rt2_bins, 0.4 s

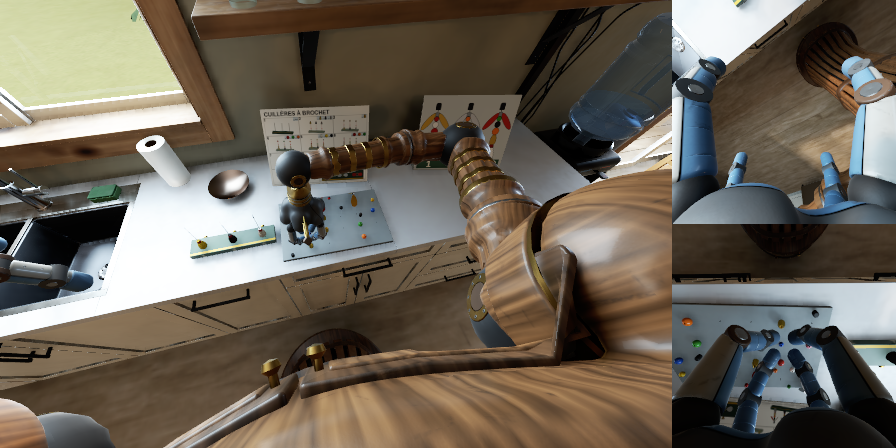R 489 -45 109, 0 0 -100, 76 65 0, 24, tips 0 -22 179, 22 0 178, 0 22 179, -21 0 179. L 265 360 484, 0 0 -100, 15 -99 0, 195, tips 0 110 179, 110 0 179, 0 -110 179, -110 0 179. Base. Camera 101 -19 749, 52 -17 -84, -30 -95 0

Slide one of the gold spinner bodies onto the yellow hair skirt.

0 126 125 121 128 128 128 223 128 128 128 128 128 128 128 128 128 128 128 128 128 128 128 128 128 128 0 128 128 128 128 128 128 128 128 128 128 128 128 128 128 128
